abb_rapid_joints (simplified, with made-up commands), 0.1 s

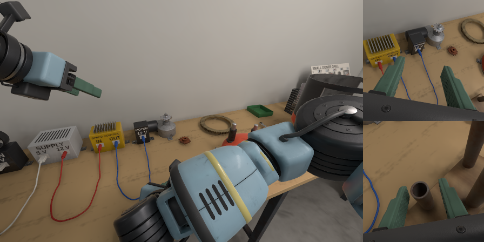R joints 138 0 -111 112 -127 98 130, 511 13 59, 76 -20 -61, -25 -97 -1, 44. L joints 129 52 -55 116 -110 87 45, 577 226 325, 76 -21 -61, -26 -97 1, 54. Torso joints 271. Base. Camera 245 -1 436, 86 -1 -50, -1 -100 0
T_ROB_R: MoveAbsJ [138.0,-0.2,-110.8,111.8,-127.4,98.4,129.7], v10, fine, tool0;
T_ROB_R: g_MoveTo 44.3;
T_ROB_L: MoveAbsJ [129.0,52.1,-54.8,116.0,-109.6,87.1,44.9], v10, fine, tool0;
T_ROB_L: g_MoveTo 54.0;
Set_torso [270.6];
Set_base [0.0,0.0,0.0];

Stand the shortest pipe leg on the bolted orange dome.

T_ROB_R: g_MoveTo 4.4;
Set_base [0.1,0.3,0.0];
